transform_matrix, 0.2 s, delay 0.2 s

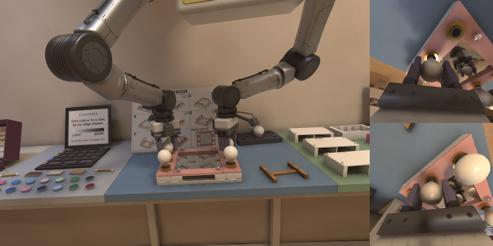R 96 46 87, 0 0 -100, -94 33 0, 44. L 60 259 87, 0 0 -100, 59 -81 0, 44. Base. Camera -656 9 361, 94 23 -24, 22 -97 -8
right matrix: -0.333 -0.943 0.001 0.096 -0.943 0.333 -0.003 0.046 0.002 -0.002 -1.000 0.087; gripper: 0.044
left matrix: 0.810 0.587 0.003 0.060 0.587 -0.810 0.004 0.259 0.005 -0.001 -1.000 0.087; gripper: 0.044
base: 0.000 0.000 0.000

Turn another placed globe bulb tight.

right matrix: -0.872 -0.490 0.007 0.096 -0.490 0.872 -0.001 0.046 -0.006 -0.005 -1.000 0.087; gripper: 0.041
left matrix: 0.996 -0.093 0.006 0.061 -0.093 -0.996 0.001 0.259 0.006 -0.002 -1.000 0.087; gripper: 0.041
